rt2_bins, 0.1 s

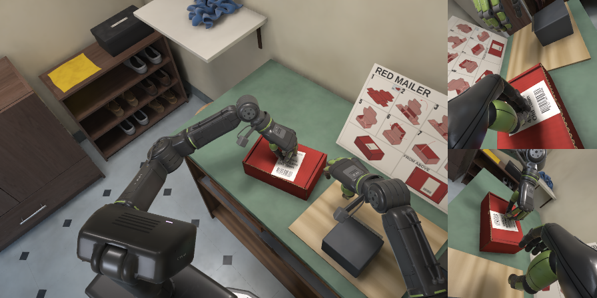R 508 -173 173, 19 15 -97, 46 86 22, 51, tips 15 14 124, 21 80 125, 4 80 125, -13 80 122, -27 83 109. L 561 23 98, 0 -2 -100, -18 98 -2, 0, tips 13 -42 122, 21 -50 125, 3 -50 126, -13 -51 121, -28 -53 109. Base. Camera 16 -304 1025, 41 45 -79, 56 -81 -17

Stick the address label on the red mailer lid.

0 128 128 128 128 128 128 117 128 128 128 128 128 128 128 128 128 128 128 128 128 128 128 128 128 128 128 128 128 255 128 128 128 128 128 128 128 128 128 128 128 128 128 128 128 128 128 128
